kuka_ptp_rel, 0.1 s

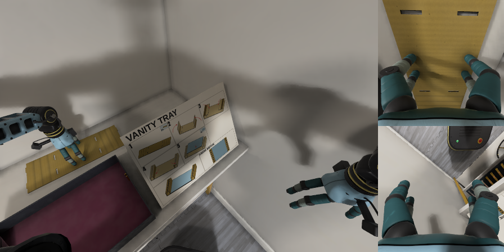R joints 29 92 -34 140 -92 86 139, 314 -302 172, 0 0 -100, 0 100 0, 112, tips 19 -66 131, 19 66 131, -19 66 131, -19 -66 131. L joints 69 76 -97 67 -83 62 36, 420 565 16, 0 0 -100, 69 72 0, 88, tips 18 51 131, 19 -54 131, -19 -53 131, -19 51 131. Torso joints 742. Base. Head 10 49. Camera 127 10 620, 65 12 -75, 17 -99 0

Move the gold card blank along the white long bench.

R: PTP_REL {A1 -0.01, A2 0.20, A3 -0.03, A4 0.07, A5 0.07, A6 -0.18, A7 -0.04}
L: PTP_REL {A1 -0.12, A2 -1.87, A3 0.14, A4 -3.85, A5 1.11, A6 0.53, A7 -1.17}
L: GRIP(88.7)
